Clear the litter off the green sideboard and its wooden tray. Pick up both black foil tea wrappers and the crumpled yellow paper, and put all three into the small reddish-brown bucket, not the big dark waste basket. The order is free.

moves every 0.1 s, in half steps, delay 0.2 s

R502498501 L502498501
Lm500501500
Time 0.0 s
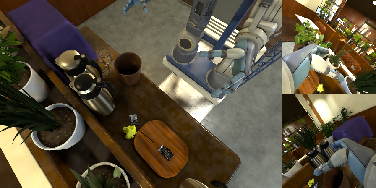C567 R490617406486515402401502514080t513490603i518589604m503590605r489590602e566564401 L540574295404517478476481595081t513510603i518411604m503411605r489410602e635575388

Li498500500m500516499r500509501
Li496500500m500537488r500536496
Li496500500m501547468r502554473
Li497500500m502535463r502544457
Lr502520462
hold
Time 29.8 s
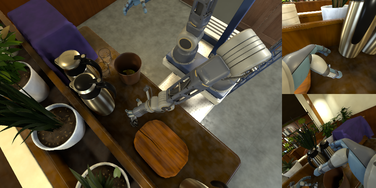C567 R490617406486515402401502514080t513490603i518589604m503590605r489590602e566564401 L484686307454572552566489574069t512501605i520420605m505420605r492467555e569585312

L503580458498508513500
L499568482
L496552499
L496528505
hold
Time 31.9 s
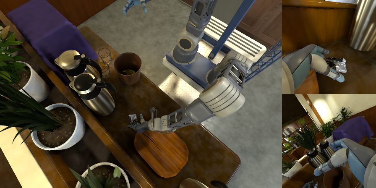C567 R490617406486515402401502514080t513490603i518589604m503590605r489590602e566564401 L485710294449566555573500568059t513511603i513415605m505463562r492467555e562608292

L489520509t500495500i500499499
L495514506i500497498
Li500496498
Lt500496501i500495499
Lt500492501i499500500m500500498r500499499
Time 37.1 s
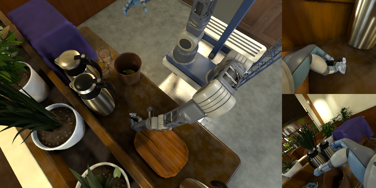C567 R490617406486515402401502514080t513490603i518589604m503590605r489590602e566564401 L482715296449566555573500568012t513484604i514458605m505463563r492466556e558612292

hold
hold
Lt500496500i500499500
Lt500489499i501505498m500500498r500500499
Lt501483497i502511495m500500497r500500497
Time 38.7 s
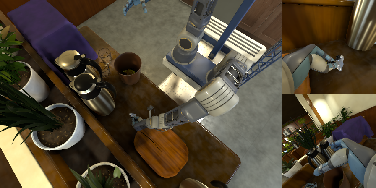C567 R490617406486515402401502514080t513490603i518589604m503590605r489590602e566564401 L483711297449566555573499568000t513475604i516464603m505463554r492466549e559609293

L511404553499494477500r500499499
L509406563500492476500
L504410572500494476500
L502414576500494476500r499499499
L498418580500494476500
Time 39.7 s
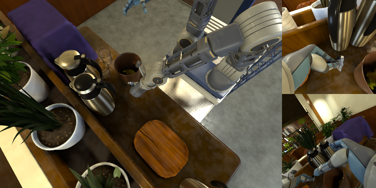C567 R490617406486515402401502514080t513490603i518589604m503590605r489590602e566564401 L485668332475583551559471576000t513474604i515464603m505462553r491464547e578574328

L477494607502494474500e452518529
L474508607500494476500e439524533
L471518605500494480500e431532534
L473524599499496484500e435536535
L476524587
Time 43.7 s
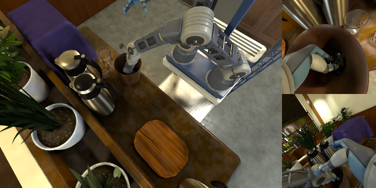C567 R490617406486515402401502514080t513490603i518589604m503590605r489590602e566564401 L473696377495587550542457580020t512486606i513443608m505463558r492465552e546592349

L502462501t500505499i500492498m500501502e513488485
L502434501m500500501
L504410501500502503500
L510394503500504507500
L522390504499504514500
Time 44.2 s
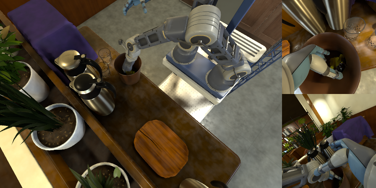C567 R490617406486515402401502514080t513490603i518589604m503590605r489590602e566564401 L474686377495587550542457580050t512504605i513421607m505463562r492466556e550589347

L534392507500506520500
L550400509499506522500
L562410513500506520500
L567430514501506518500
L561450512499504514500
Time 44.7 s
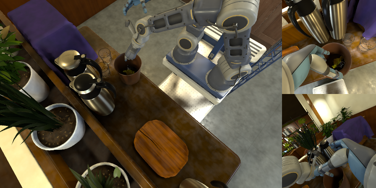C567 R490617406487515402401502514080t513490603i518589604m503590605r489590602e566564401 L482658378483585550552464578050t513504605i513421607m505463562r492466556e570575347

L539474508499502509500
L515490503
hold
hold
hold
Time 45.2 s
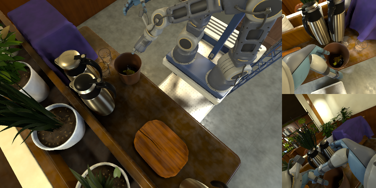C567 R490617406486515402401502514080t513490603i518589604m503590605r489590602e566564401 L491649380477583550557469577050t513504605i513421607m505463562r492466556e587567351

hold
hold
hold
hold
hold
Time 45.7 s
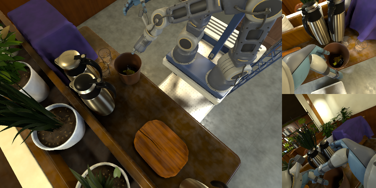C567 R490617406486515402401502514080t513490603i518589604m503590605r489590602e566564401 L491649380477583550556469577050t513504605i513421607m505463562r492466556e587567351

hold
hold
hold
hold
hold
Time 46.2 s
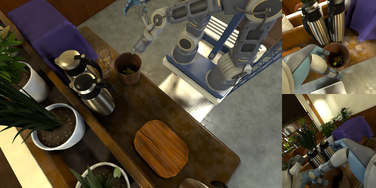C567 R490617406486515402401502514080t513490603i518589604m503590605r489590602e566564401 L491649380477583550556469577050t513504605i513421607m505463562r492466556e587567351

done
